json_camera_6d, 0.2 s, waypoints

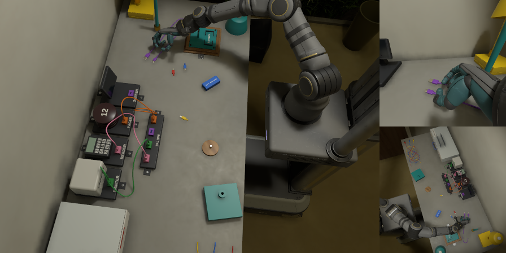R -123 -309 1275, -42 83 37, -83 -52 22, 6, tips 15 26 91, 15 53 92, 5 36 62. Base. Camera 1047, 4 -44 -90
{"arm": {"position": [-0.123, -0.309, 1.275], "rotation": [-0.379, 0.214, -0.900, -0.825, -0.519, 0.224], "gripper": 0.006, "thumb": [0.015, 0.026, 0.091], "index": [0.015, 0.053, 0.092], "middle": [0.005, 0.036, 0.062]}, "base": [0.000, 0.000, 0.000]}

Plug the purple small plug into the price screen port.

{"arm": {"position": [-0.124, -0.308, 1.280], "rotation": [-0.384, 0.194, -0.903, -0.813, -0.534, 0.231], "gripper": 0.006, "thumb": [0.015, 0.026, 0.091], "index": [0.014, 0.053, 0.092], "middle": [0.005, 0.037, 0.062]}, "base": [0.000, 0.000, 0.000]}
